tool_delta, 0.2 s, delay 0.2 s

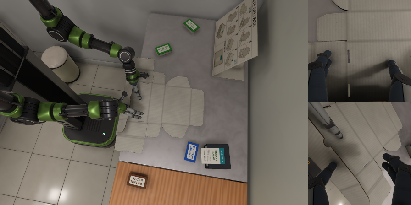R -137 1007 316, 55 83 8, 70 -40 -58, 109, tips 0 -64 145, 12 62 147, -12 62 147. L -88 1066 487, 38 92 -6, -23 3 -97, 126, tips 0 77 145, 12 -74 147, -12 -76 146. Base. Camera 1084, -2 94 34, 100 2 0

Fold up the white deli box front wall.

R516522487506492520491t500509502i500500500m500500500 L493499510500499501493t500494503m500505502 B500500500
